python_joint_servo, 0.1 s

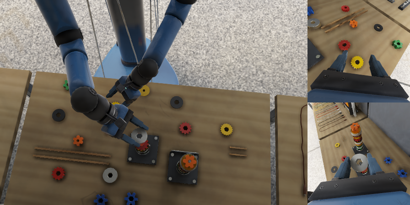R joints -20 15 106 31 -82 143, 551 75 284, 34 66 -67, 89 -46 0, 50. L joints -28 -18 103 32 -47 134, 374 -38 78, 37 -64 -67, -87 -50 0, 66. Torso joints 783. Base. Camera 733 128 1220, -30 0 -95, 2 100 -1
right.servo_j([-0.348, 0.255, 1.847, 0.533, -1.439, 2.504])
right.gripper.move(0.050)
left.servo_j([-0.487, -0.311, 1.801, 0.563, -0.821, 2.336])
left.gripper.move(0.066)
torso.move(0.783)
base.move(0.000, 0.000, 0.000)

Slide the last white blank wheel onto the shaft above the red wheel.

right.servo_j([-0.349, 0.261, 1.836, 0.533, -1.434, 2.502])
right.gripper.move(0.041)
left.servo_j([-0.502, -0.297, 1.750, 0.575, -0.779, 2.325])
